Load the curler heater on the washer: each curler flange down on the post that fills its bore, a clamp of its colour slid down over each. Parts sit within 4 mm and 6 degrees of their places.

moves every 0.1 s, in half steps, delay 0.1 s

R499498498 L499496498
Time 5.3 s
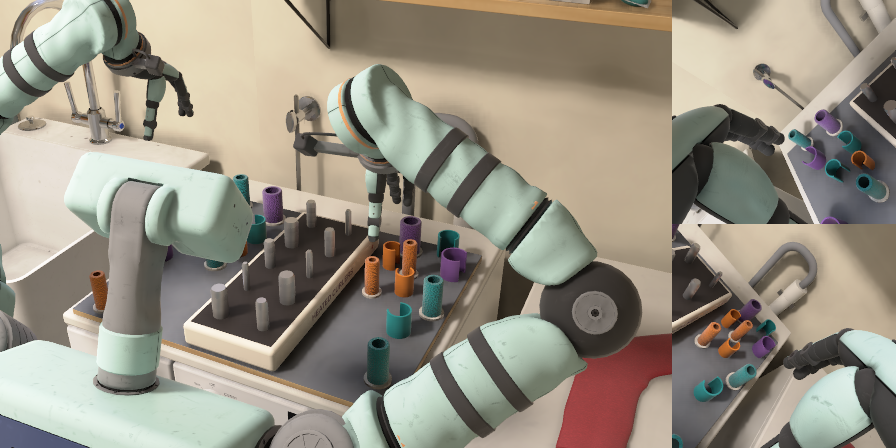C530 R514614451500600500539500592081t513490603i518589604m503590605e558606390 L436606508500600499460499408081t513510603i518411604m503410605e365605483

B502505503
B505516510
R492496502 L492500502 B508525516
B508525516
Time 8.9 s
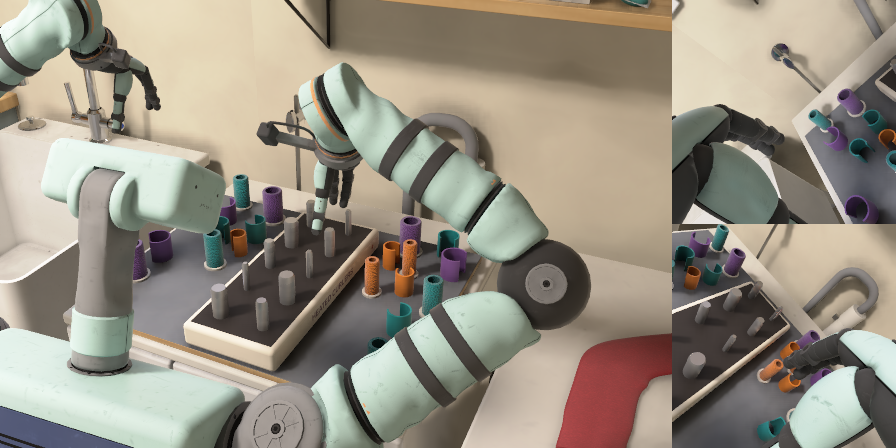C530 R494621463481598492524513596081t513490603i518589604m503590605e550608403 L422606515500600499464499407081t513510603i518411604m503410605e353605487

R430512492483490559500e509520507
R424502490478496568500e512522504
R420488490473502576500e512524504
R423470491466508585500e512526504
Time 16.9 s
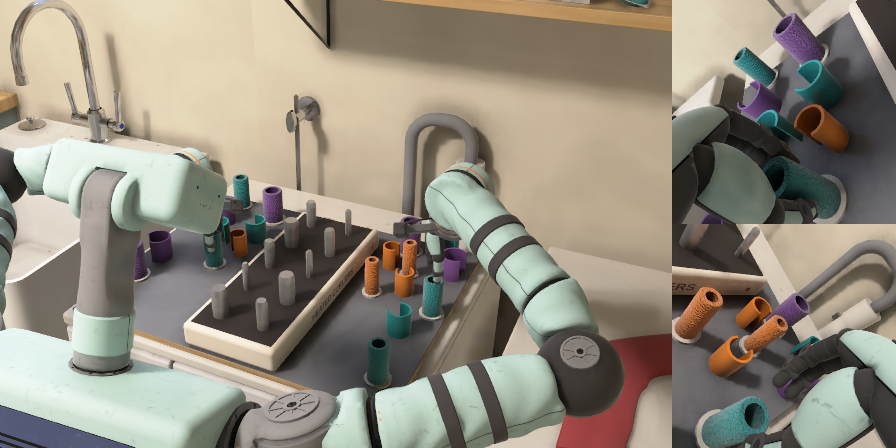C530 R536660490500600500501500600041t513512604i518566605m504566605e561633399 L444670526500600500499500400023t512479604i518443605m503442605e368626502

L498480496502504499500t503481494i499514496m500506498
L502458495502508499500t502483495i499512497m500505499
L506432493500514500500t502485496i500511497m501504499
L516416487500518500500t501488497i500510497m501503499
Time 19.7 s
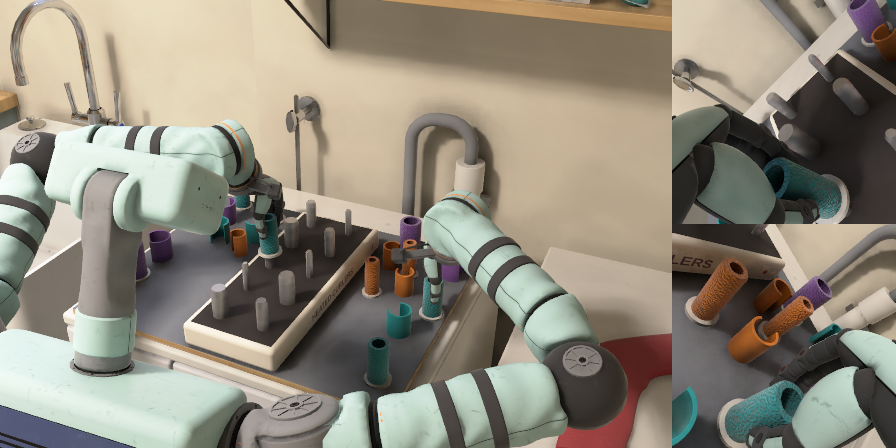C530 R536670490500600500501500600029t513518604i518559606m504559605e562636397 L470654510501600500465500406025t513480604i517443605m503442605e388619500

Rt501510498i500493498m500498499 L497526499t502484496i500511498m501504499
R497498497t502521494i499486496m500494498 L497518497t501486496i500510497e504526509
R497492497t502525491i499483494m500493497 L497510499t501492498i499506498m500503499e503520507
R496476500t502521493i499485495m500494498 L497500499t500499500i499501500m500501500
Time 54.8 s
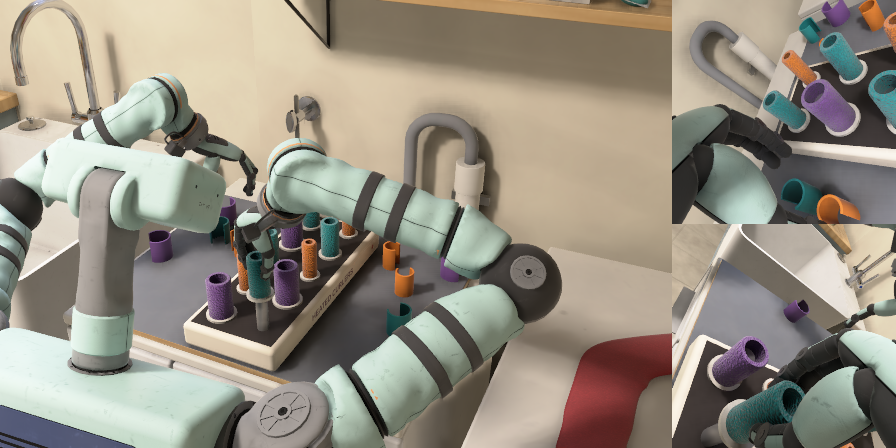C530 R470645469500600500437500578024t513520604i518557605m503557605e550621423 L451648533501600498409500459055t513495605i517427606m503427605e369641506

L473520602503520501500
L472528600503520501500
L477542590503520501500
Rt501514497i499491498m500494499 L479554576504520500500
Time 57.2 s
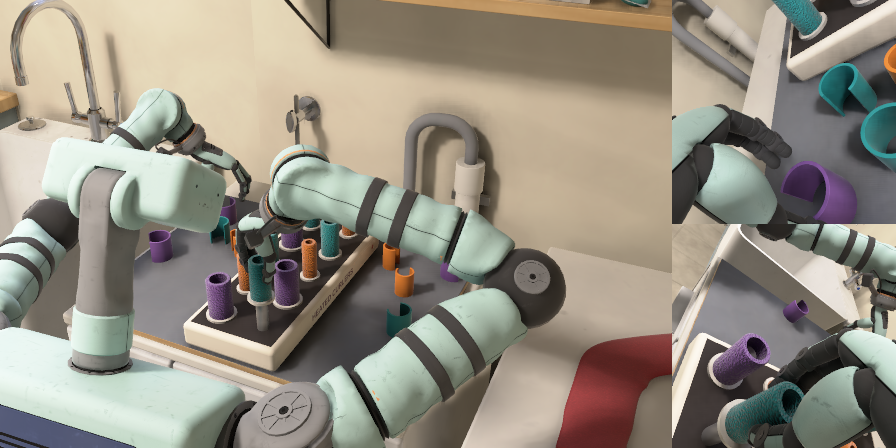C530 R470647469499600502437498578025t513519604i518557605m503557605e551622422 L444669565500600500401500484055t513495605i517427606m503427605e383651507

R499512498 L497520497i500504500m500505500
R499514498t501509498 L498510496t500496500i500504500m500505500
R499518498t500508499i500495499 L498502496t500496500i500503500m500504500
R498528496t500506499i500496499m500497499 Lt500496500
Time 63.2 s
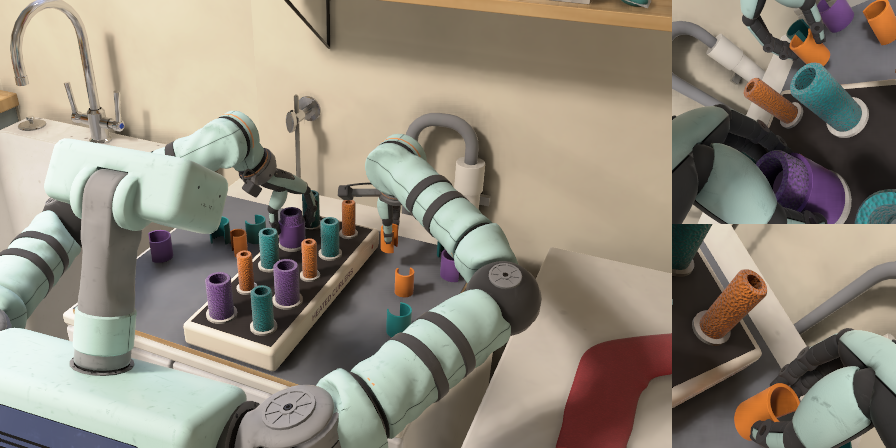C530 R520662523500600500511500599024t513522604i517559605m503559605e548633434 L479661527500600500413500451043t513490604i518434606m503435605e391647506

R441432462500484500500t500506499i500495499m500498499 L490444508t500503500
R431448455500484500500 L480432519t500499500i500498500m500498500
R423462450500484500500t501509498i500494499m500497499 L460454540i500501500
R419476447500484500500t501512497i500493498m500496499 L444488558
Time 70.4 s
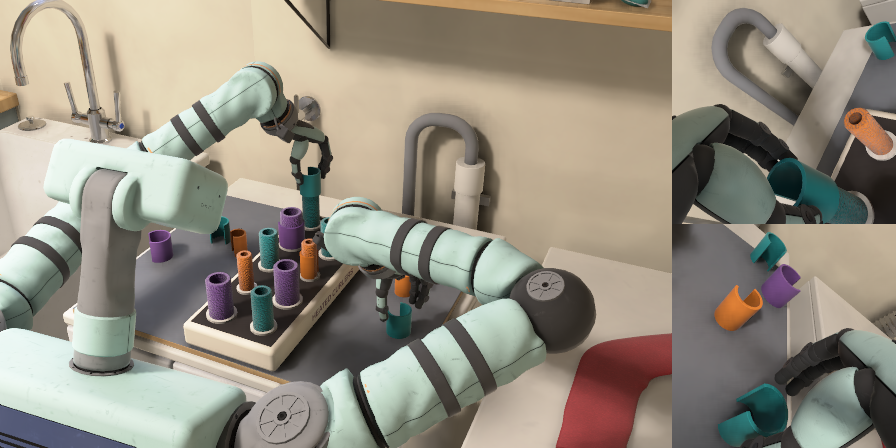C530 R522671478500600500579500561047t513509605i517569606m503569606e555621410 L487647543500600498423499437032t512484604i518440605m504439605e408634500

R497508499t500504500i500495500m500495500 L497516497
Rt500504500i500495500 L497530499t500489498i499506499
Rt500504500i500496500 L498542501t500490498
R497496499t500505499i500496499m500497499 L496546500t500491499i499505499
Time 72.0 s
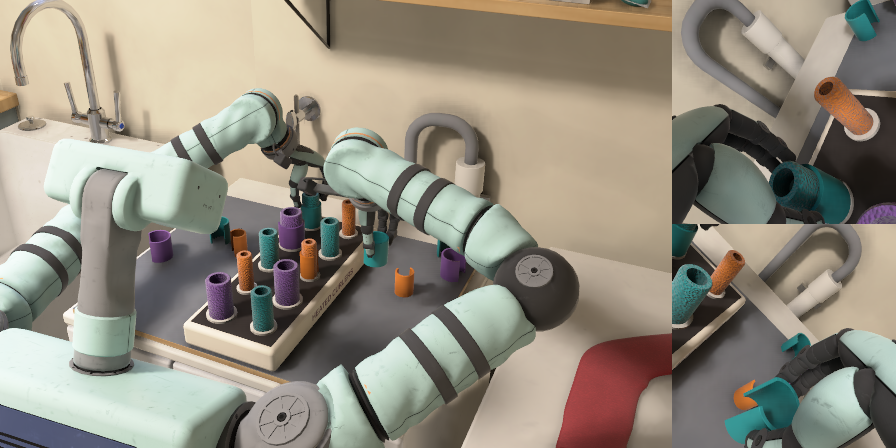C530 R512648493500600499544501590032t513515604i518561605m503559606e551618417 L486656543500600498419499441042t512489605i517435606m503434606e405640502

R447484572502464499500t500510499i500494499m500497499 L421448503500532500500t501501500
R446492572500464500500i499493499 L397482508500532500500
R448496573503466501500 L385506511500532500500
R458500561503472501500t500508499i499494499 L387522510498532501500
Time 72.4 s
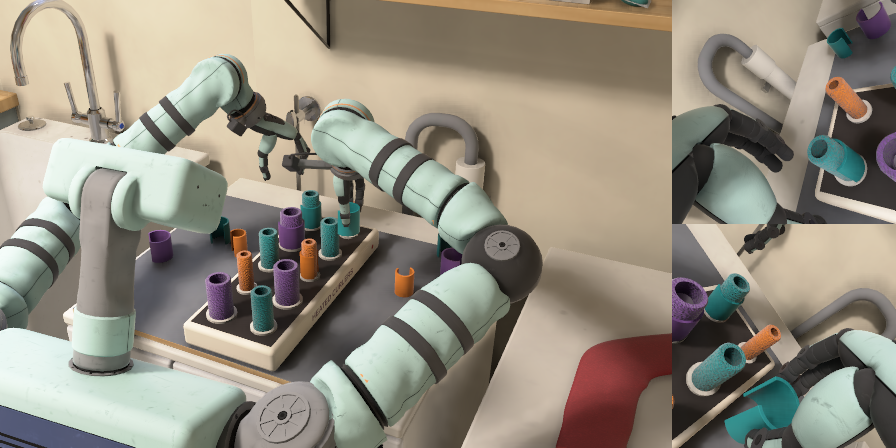C530 R502644508501600499518501598032t513516604i518562605m503559606e544619431 L472645544500600500408500462048t513491605i517431606m503431606e395638504

R471498540502480499500t500506499i500495499m500498499 L393536508498532501500
R484498520502488499500t500505499i500496499 L408552503500532500500
Rt500504500i500497500m501499500 L429572501501532502500
R499498498 L453572502499528503500
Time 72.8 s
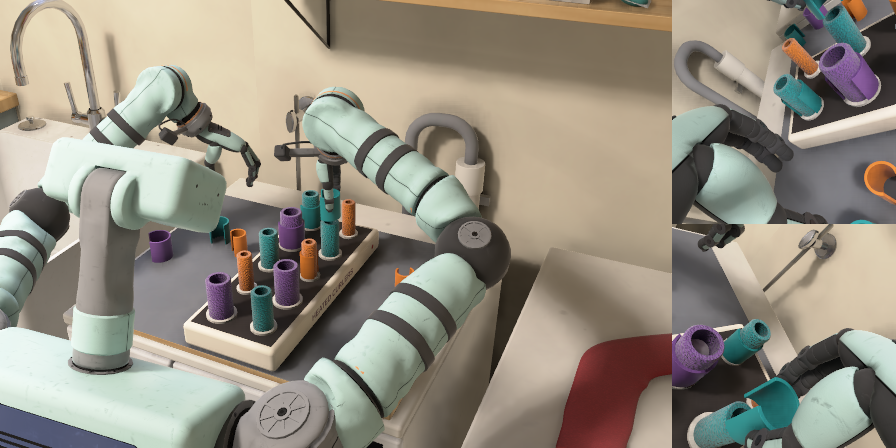C530 R495644519501600499502501600032t513515605i518561605m503559605e539622439 L449653546501600500401501485048t513491605i517431606m503431606e377647507

Rt501508499i500496499 L478556500498518501500
Rt501506499i500496499 L493534499498510501500
Rt501505499i500497499 L498512496
Rt500503499
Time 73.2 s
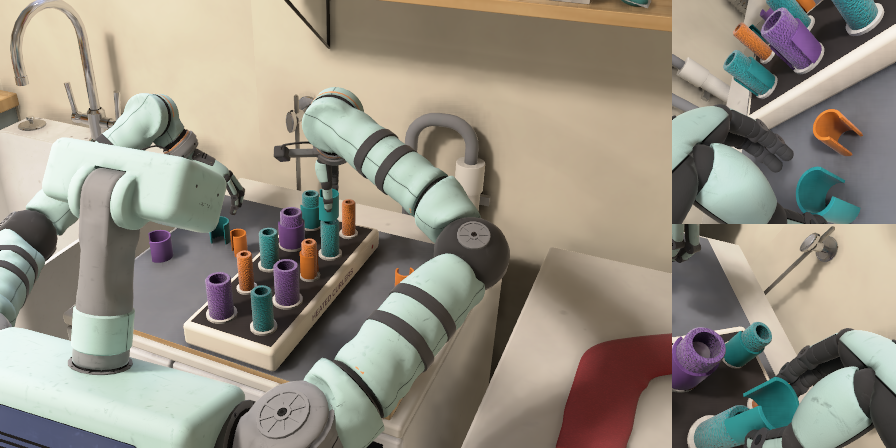C530 R495645519501600500502500600033t513515605i518562605m504560606e539622439 L443665547501600500400501501048t513491605i517431606m503431606e372656507

Rt500504499
Rt500507499i500495499m500498499
Rt501512499i499493499m500497499
Rt501514498i499492499m500496499
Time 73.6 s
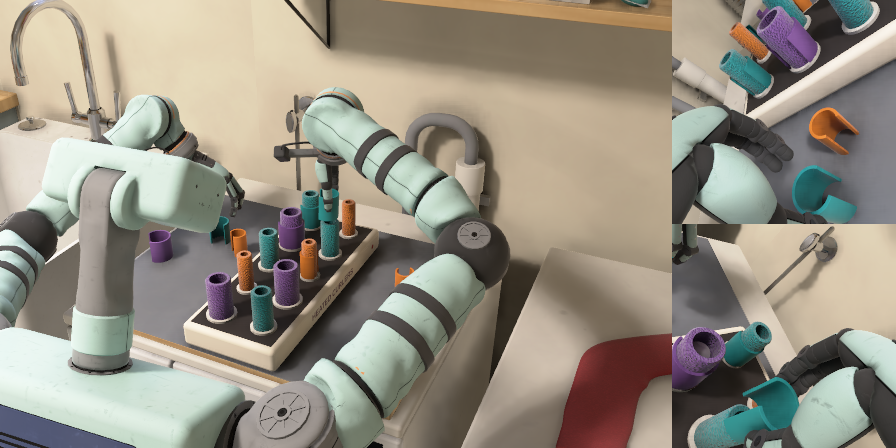C530 R495645519501600500502500600033t513515604i518561605m504559606e539622439 L443666547500600500400500501048t513491605i517431606m503431606e372656507

R501496497 L503496497
Rt501510498i500493499
Rt500507499i500494499m500497499
R500498496t500505499i500495499m500498499
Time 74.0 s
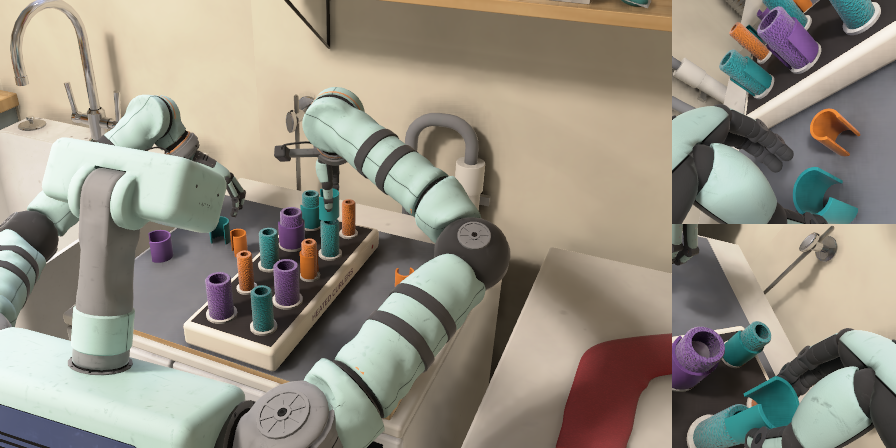C530 R495644519501600500502500600031t513516605i517562606m504559606e539622439 L443666547500600499400500501048t513491605i517431606m503431606e372656507

Rt500504499i500496499
Rt500503500i500497500m500499500
R503500497501500502500t500505500
R506502498t500509499i499495499m500498500
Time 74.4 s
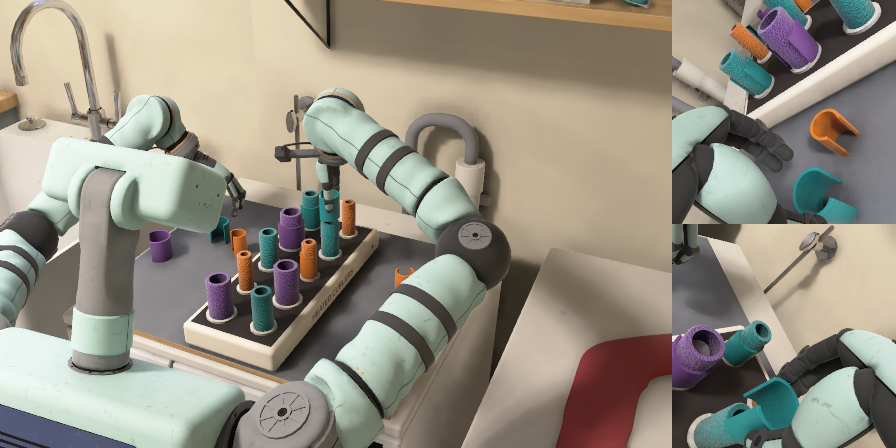C530 R495645519501600500502500600033t513515605i518561605m503559605e539622439 L443666547500600499400500501048t513491605i517431606m503431606e372656507

R504506498t500508499
R501508497t500506499i500496499m500498499
R499510498t501504499i500497499m500499499
R499510498
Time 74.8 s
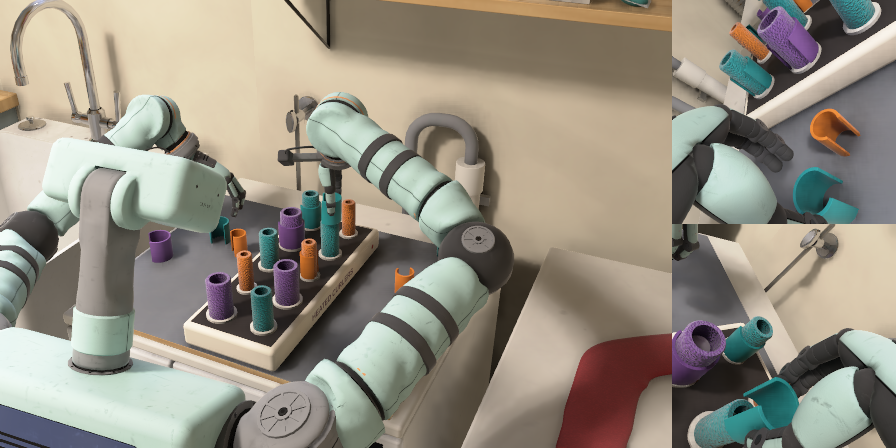C530 R496647519500600500502500600032t513515605i517561605m503559606e540623439 L443666547500600499400500501048t513491605i517431606m503431606e372656507

R498514496
R500520496t500508499i500495500m500498500
R501532497t500513498i500492499m500497499
R499542498t501516497i500490498m500495499
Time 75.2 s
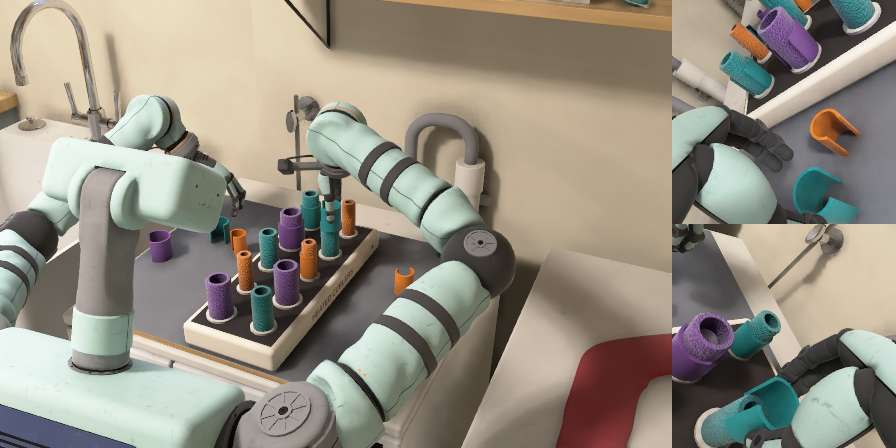C530 R496651518500600500502500600033t514515604i518562605m503559605e541625438 L443666547500600499400500501048t513491605i517431606m503431606e372656507

R499546498t501513498i499491498m501496499
R499542498t501510498i499493498m501497499
R498528496t500507499i499494499m500498499
R498514496t500505500i500496500m500499500
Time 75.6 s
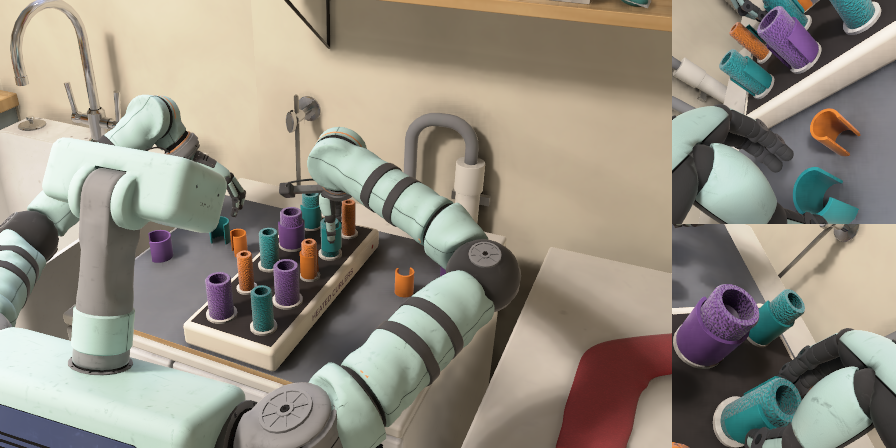C530 R496661519500600500502500600031t513516604i517561605m504559605e543630439 L443666547500600499400500501048t513491605i517431606m503431606e372656507

Rt500502500i500499500 L499502498
R499496498t500500499i500501500m500501500 L500510500503500501500
R499494498t500499500m500501500 L502518499
R501490497t500499500i500502500m500502500 L499524498t500497500i500502500m500503500
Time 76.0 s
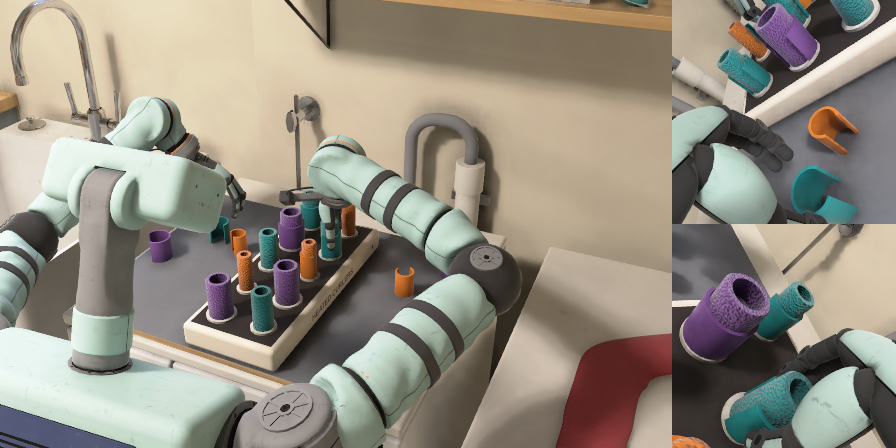C530 R496663519500600500502500600034t513515605i518562606m503559606e543631439 L443667547500600500400500501048t513491605i517431606m503431606e372657507

R503488497500504500500t500498500i500502500m500503500 L499522498t500494500i500504500m500506500
R505488496500512500500t500495500i500505500m500507500 L499518498i500505500
R511490491500522500500t500496500i500505500m500508500 L499512498t500495500i500505500m500506500
R521492487500530500500t499500500i500501500m500503500 L498504496t500496500i500505500
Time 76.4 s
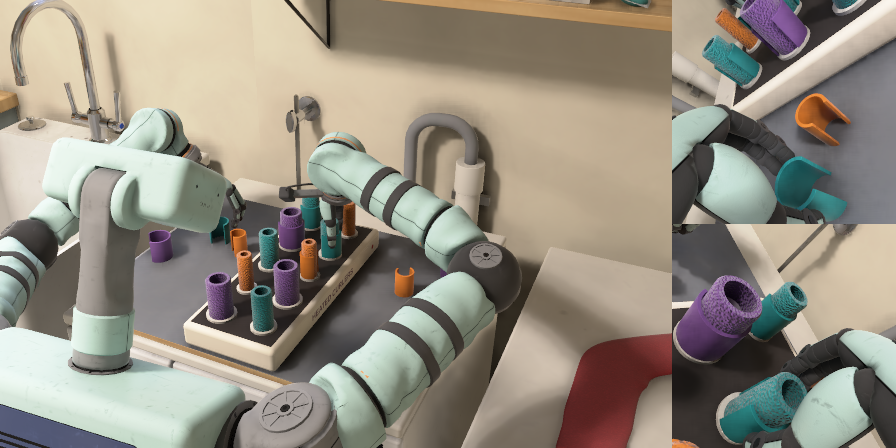C530 R496661518500600500506500600040t513512604i518565606m503563606e543630438 L443672547500600501400500501039t513487605i517434606m503435606e371660506

R524492486500534500500t500502500 Li500503499m500502499
R524492486500534500500 Lt501484497i500511498m500505498
R524494486500534500500t500501500 Lt502472491i500518495m500509497
R524496486500536500500 L499496498t503472491i500518495
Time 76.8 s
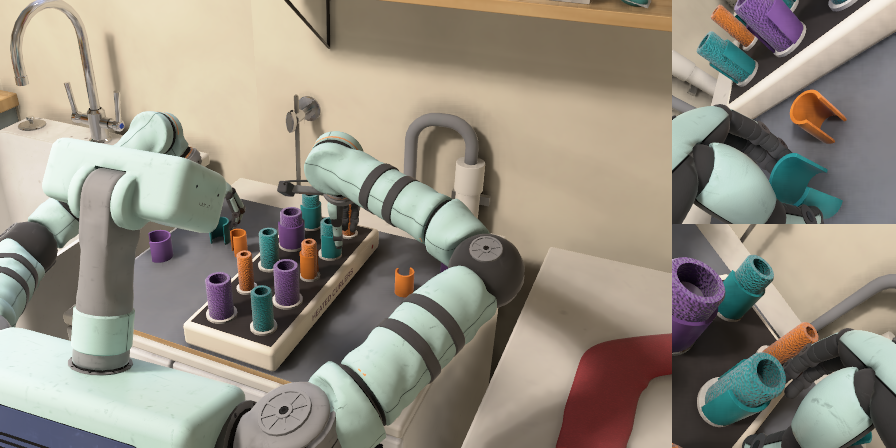C530 R501660516499600500530500596042t513512604i518567606m503567606e543626436 L443673547500600501400500501033t513484605i517438605m503440605e371661506

R526496485500536500500 L501482497500498500500t502476493m500509498
R526494485500536500500 L502464495500494500500t502481495i499515497m501507498
R524496486499536498500 L505438487500490500500t502486497i499512498m501505499
R524496486499534498500 L512416478500488500500t502489498i499509499m500504499
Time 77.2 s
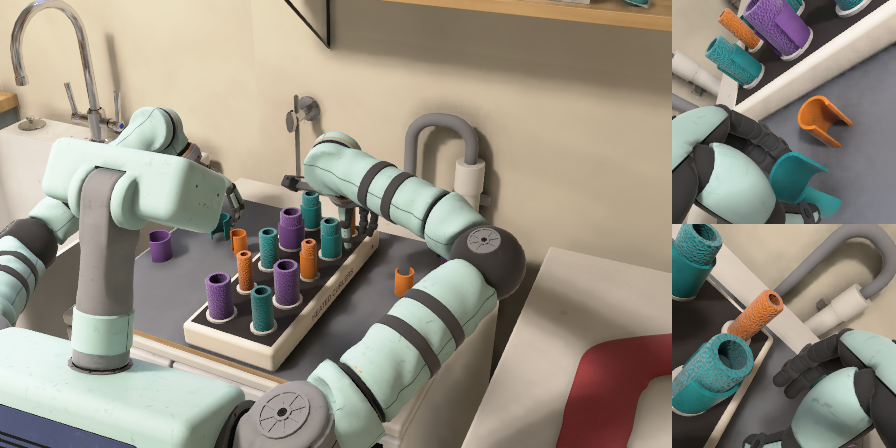C530 R507660513499600500554500584042t513512605i518567606m503567606e543622435 L444670547500600500400500499030t512482604i518438605m503440605e371659507

R524496486500534500500 L524412464500486500500t501492499i500507499m500503500
R526498485500536500500 L535420449500484500500t500494499i500505499m500502500
R526498485500536500500 L543436437500484500500t500495499i500504499m500501500
R524498486500536500500 L550450427502484499500t500496499
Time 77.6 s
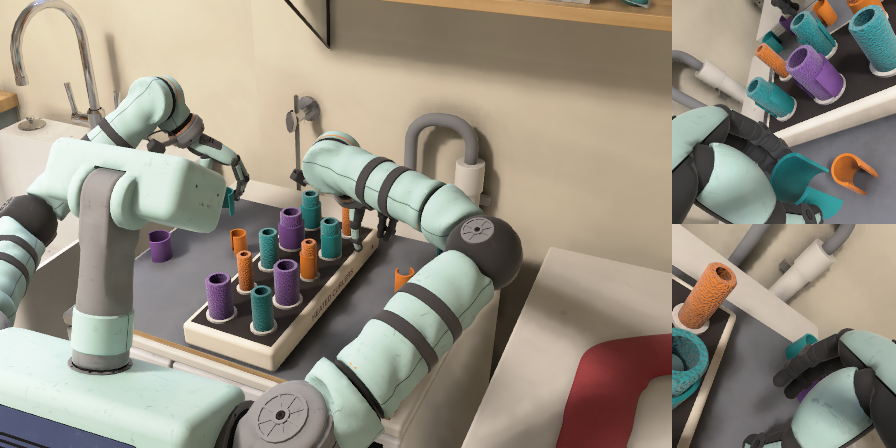C530 R513660511499600500575500566042t513512604i518567606m503567606e541618434 L449653540499600500401499488032t513484605i518438606m503440605e374648507

R524500486499534498500 L556466421501484497500t501497500i500503500
R524500486499534498500 L557478418499484498500t501495499
R522502486500536500500 L557488418499484498500t501491499i499505499m500502499
R522502486500536500500 L553492424499486498500
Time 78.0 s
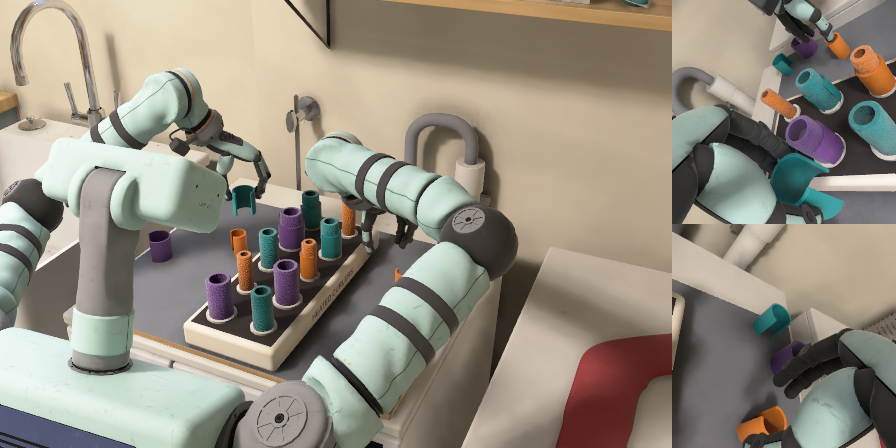C530 R518661508500600500590500544042t513512605i518567606m503567606e539614434 L460645523499600501403500476033t513485605i518438606m503440606e378640507

R524504486500534500500 L538496441500490500500t500492499i499506499
R522508486500534500500 L525498461498494501500i500506499
R518512490499534498500 L511496480499496498500
R512514493499532498500
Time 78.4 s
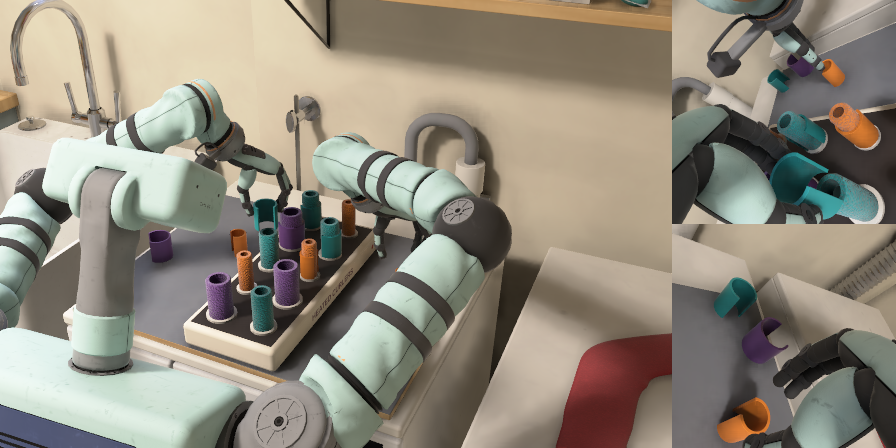C530 R524662505499600500598501518042t513512605i518567606m503567606e537612434 L470645511499600501405499468032t513484605i517438605m503440605e384636506

R506512493500524500500
R502508495500516500500 L497498499
hold
hold
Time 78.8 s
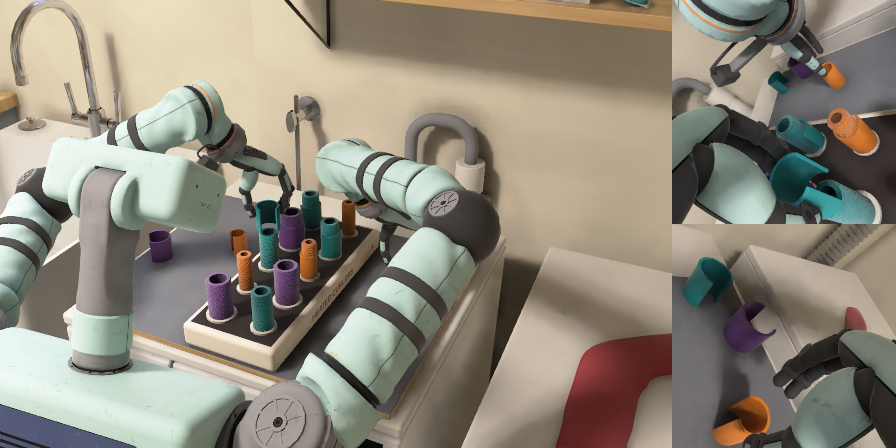C530 R526666504500600500600500499042t513512605i518567606m503567606e534611436 L470645510500600501406500467032t513484605i518438605m503440605e384636506

hold
hold
hold
L497496499
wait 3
R497504497 L497500499499500503500
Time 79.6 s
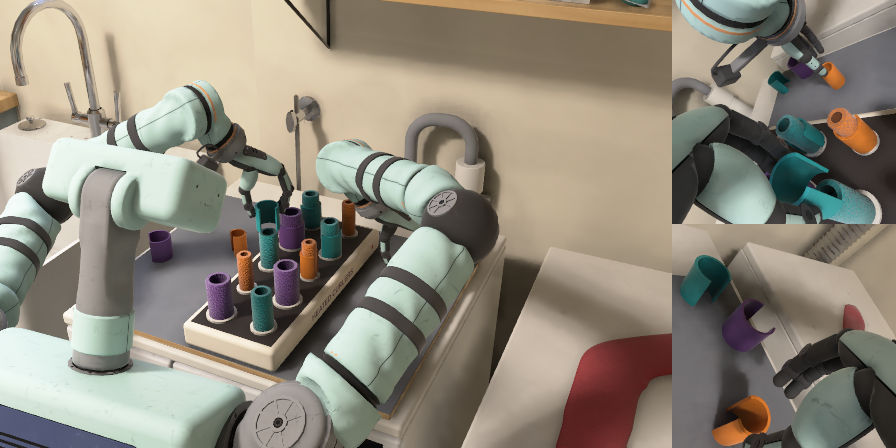C530 R526666504500600500600500499042t513512605i518567606m503567606e534611437 L470645510500600501406500467032t513484605i518438605m503440605e384636506

R497510497 L498504501
R497518497 L498506501
R497524497t500503500i500497500m500497500 L499506498
R498524496t500505500i500495500m500494500 L499506498
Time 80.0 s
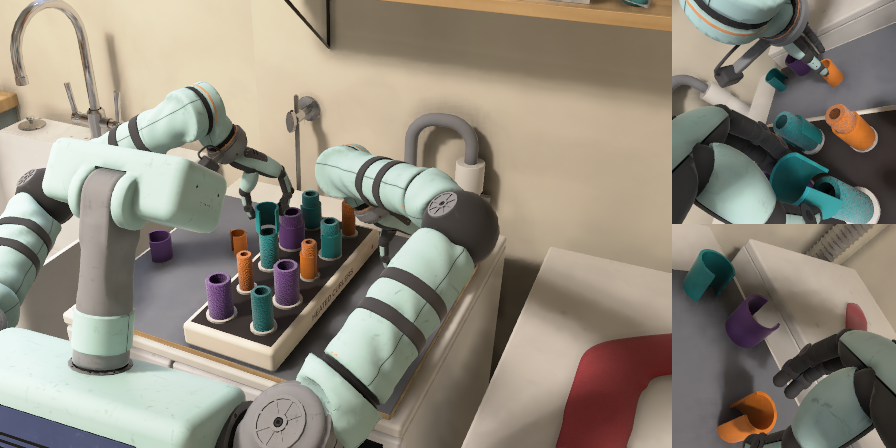C530 R526668504500600500600500499042t513512605i518567606m503567606e534612437 L470646511499600500406499467032t513484605i518438605m503440605e384637506

R499518498t500505500i500494500 L499510498
R499512498t500504500i500494500m500494500 L499514498
Rt500504500i500495500 L498520496
R498500496t500504500 L497532497
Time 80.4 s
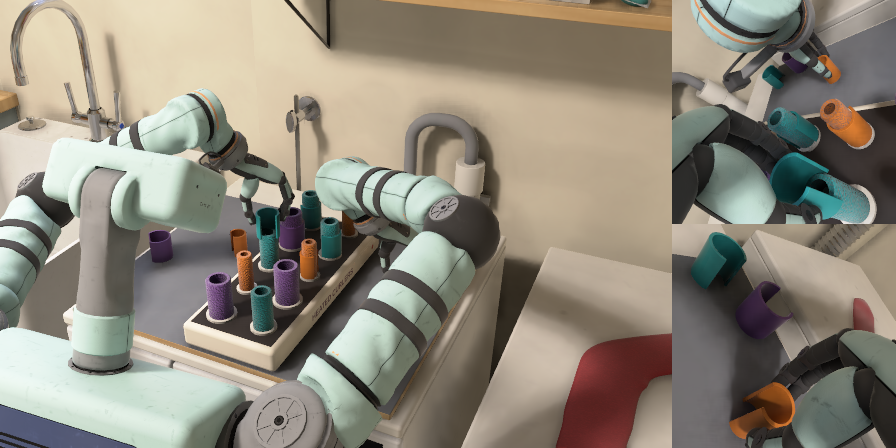C530 R526673504500600500600500499031t513517605i517560606m503560606e535614438 L470649511499600500406499467032t513484605i518438605m503440605e383638506

Rt501513497i500491497m500496498 L497542499
Rt502525492i500483494m500492497 L499546498
R499494498t503527490i499481493m500492496 L499542498
R499480498t502522493i499484495m500494498 L499528498
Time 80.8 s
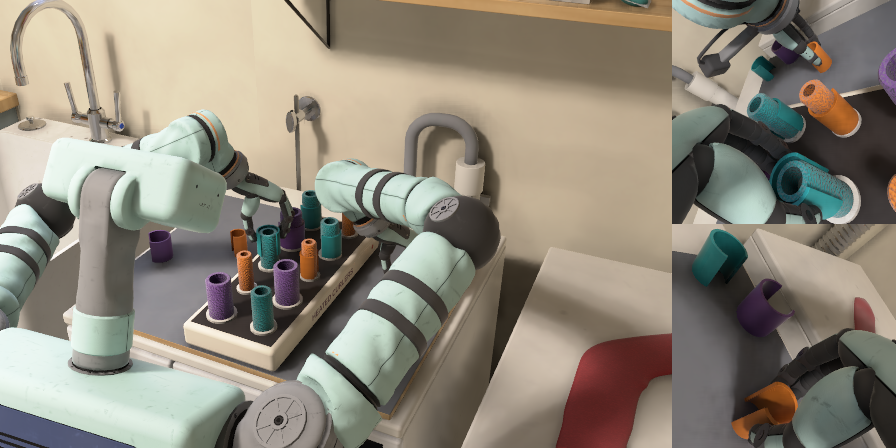C530 R525674504500600500600500499024t513520604i518558605m503556605e535614438 L470658511499600500406499467032t513484605i518438605m503440605e381644507

R499464498500498500500t502521493m501493498 L498514496t501495499i500504499
R496438502500488500500t502518495i499486497m501495499 Lt500498500i500501500m500501500
R492418506500478500500t502514496i499489497m501496499 L499496498t500501500i500499500m500499500
R484414518500470500500t501510498i499491498m500497499 L499494498t500501500i500499500m500498500
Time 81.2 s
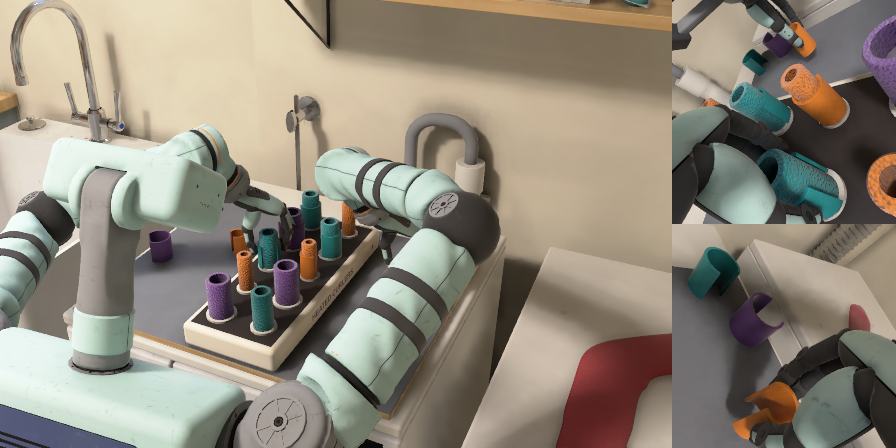C530 R525666504500600500600500503024t513521604i518558605m503556605e534611436 L470662510499600500406499467033t513484605i518438605m503440605e381647507

R474420532500466500500t501507499i500493499m500498500e486500514 L499490498t500502500i500498500m500498500
R464434549500464500500t501505499i500494499m500499500 L497480499500498500500t500502500i500497500m500497500
R454450560500464500500t501504499i500495499 L497468499500494500500t500505500i500495500m500493500
R448466567502464499500t501503499i499496499 L496456502500482500500t500504500e510474498
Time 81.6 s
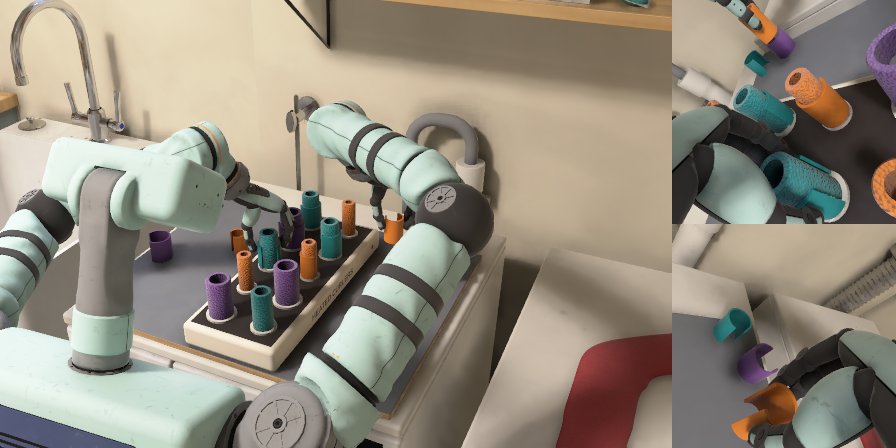C530 R520650512499600499596501527025t513519605i518558606m503556605e531609438 L470660511499600500406499466037t513487605i518435605m503438605e381646507

R445476571502464499500m500500499 L494448507499470498500t500500499i500500499m500498500
R447488570502464499500t501507499i500495499m500499500 L487454516499466498500t500498500i500502500
R449494565502466499500t501512498i500492498m500498499 L479464528502464499500
R460498549503474501500t501517496i500489497m500496499 L472480538502462499500
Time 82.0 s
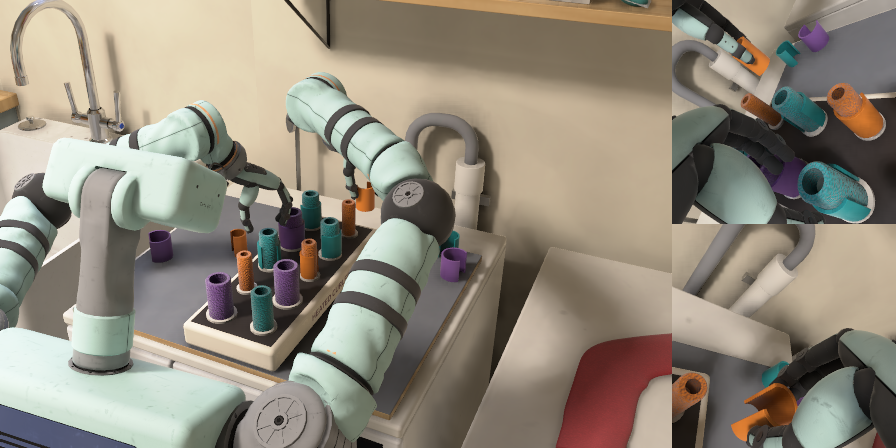C530 R509644527500600499585501552026t513518604i518558606m503556605e521613448 L468651513499600499414499449043t513488604i518433605m503433605e381638506

R474500530503484501500t501515497 L468494544500462500500
R486500514t501513497 L469504545500464500500
R496498502502498499500t501512497i499491497 L471508545502464499500
Rt501510498i499492498m500497499 L470512543503462501500
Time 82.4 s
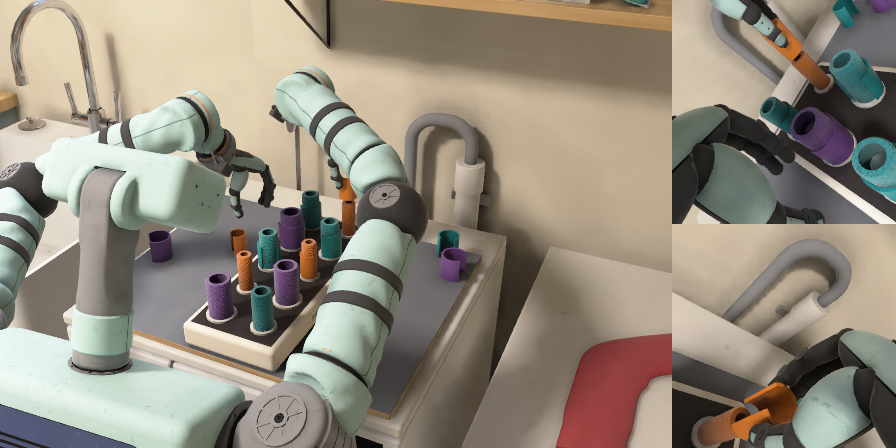C530 R503644535500600499578501563024t513520604i518558605m503556605e515616453 L462650522500600499432499427041t513488605i518434605m503434605e377633505

Rt501509498i499493498m500498499 L472518542501462502500
Rm500498500 L476528536500464500500
L478536531502464499500
L483542522502464499500
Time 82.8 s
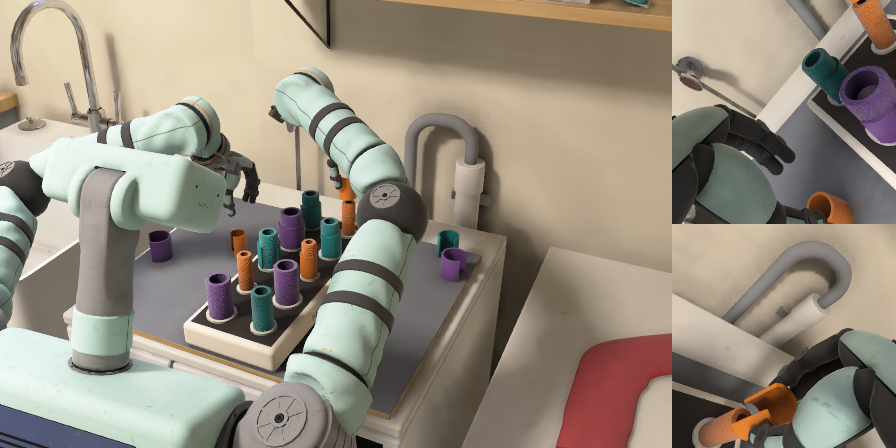C530 R503644535500600500578500563025t513519604i518558605m503556605e515616453 L456655532499600499455499411041t513487605i518434605m503434605e374633505

L488544514502466499500
L495534504502474499500
L498520501500484500500
Rt501508499i500493499 L499508498
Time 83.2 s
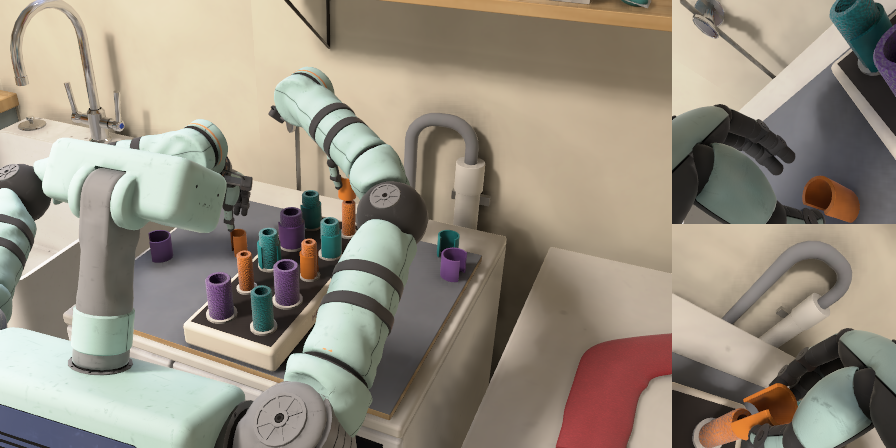C530 R503645535500600500578500563025t513519604i518558605m503556605e515616453 L453664536500600500478500402041t513487605i518434605m503434605e375634505

hold
Ri500494499
Rt501507499m501499500
Rt501505499i499496499
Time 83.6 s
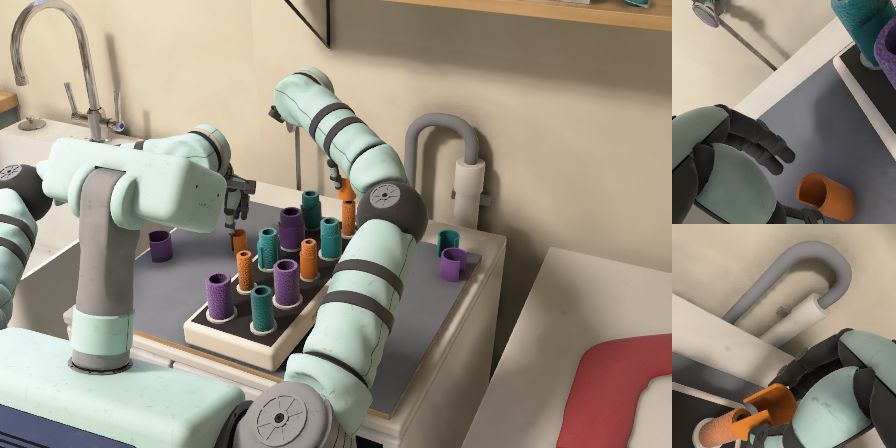C530 R503644535500600500578500563025t513519605i518558606m503556605e515616453 L453666536500600500481500402041t513487605i518434605m503434605e375635505

Rt501504499m500500499
Rt501503499i499497499 L500496496
hold
Rt501507499i500495499m500499500 L501496497
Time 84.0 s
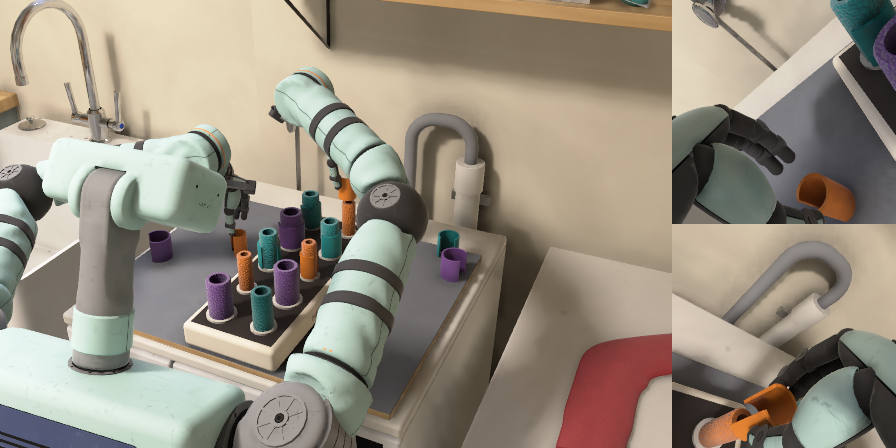C530 R503645535500600500578500563026t513518605i517558606m503556605e515616453 L453666536500600500481500402041t513487605i518434605m503434605e375635505

Rt501512498i500492499m500498500
Rt501517496i500489497m501496499
Rt501517496i500488497m501495499
R500498496t501512497i500490497m500496499 L500498496500498500500
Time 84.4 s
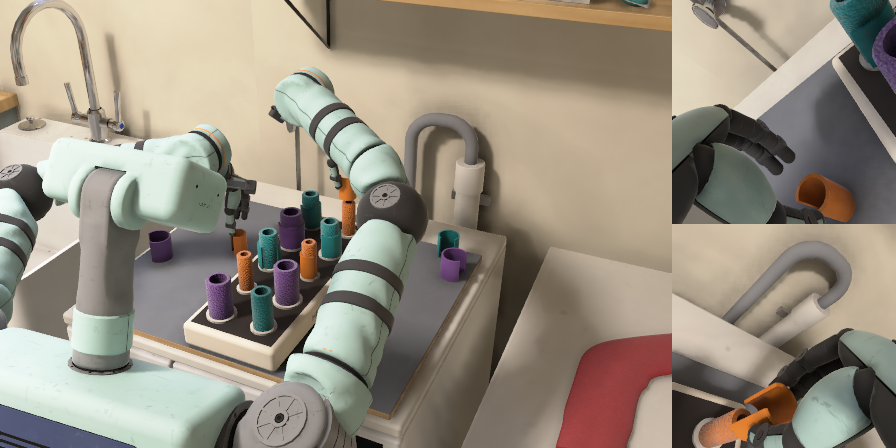C530 R503645535500600500578500563025t513520604i518558606m503556605e515616453 L453666536500600500481500402041t513487605i518434605m503434605e375635505

R502502495503500501500t501510498i499492498m500497499 L500498496500494500500
R505504496505500502500t501507498i499494498m500498499 L501498497501488502500
R505506496t501506499i499495499m500499500 L501498497503482501500
R503510497t501506499 L501498497502478499500
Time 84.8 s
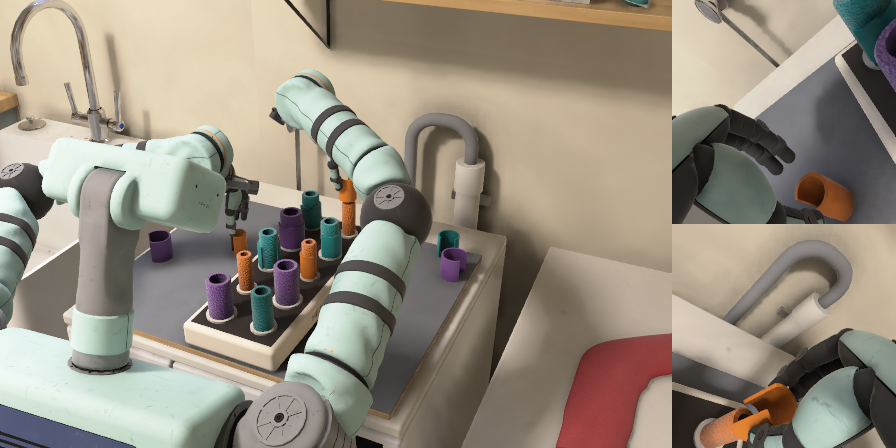C530 R503645535499600502578500563025t513519604i518557606m503556605e517617452 L453666536499600499486499401041t513487605i518434605m503434605e376634505

R498512496t501509499i500494499 L499500498500476500500
R498512496m500498499 L497500499500480500500
R498516496t500508499 L498498496502486499500
R498526496t500506499i499495499m500499499 L500500496502492499500
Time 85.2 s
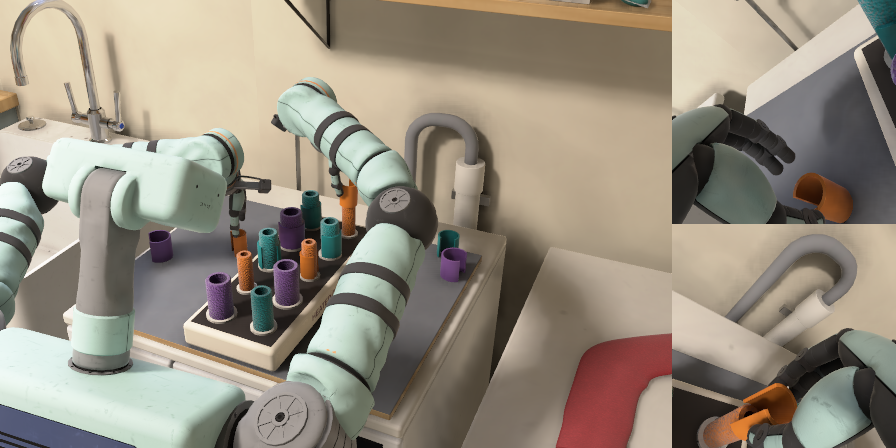C530 R504648535499600502578500563025t513519605i518558606m503556605e518618452 L453667536500600500502500400041t513487605i518434605m503434605e379631505

R501538497t500505499 L501504497
R501544497t500504499i499496499 L499512498
R501544497t500503499i500497499 L499520498
R498536496 L499520498t500495500i500505500m500505500
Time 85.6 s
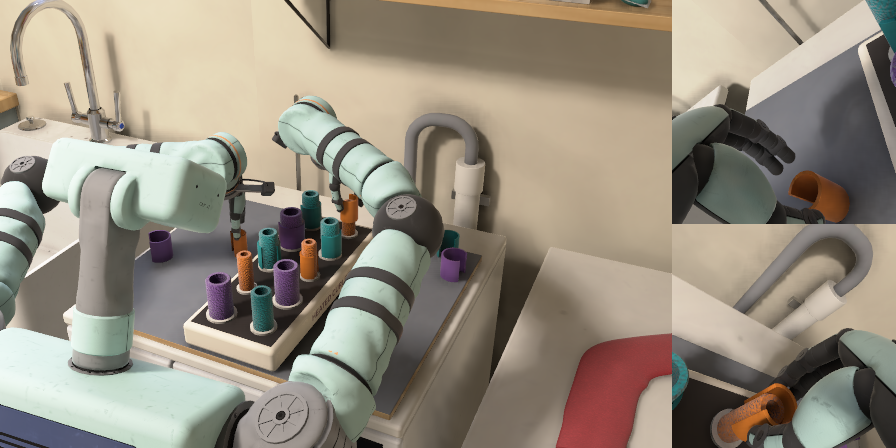C530 R504657535499600502578499563026t513518605i517558606m503556605e521621453 L454668536500600501505501400041t513487605i518434605m503434605e380631505

R498520496t501508499i500495499 L498518496
R498508496t500504500i500497500 L498514496t500495500i500505500m500505500
Rt500499500i499500500m500500501 L499506498t500496500i500505500m500505500
R499494498i500501500m500501500 L499500498t500496500
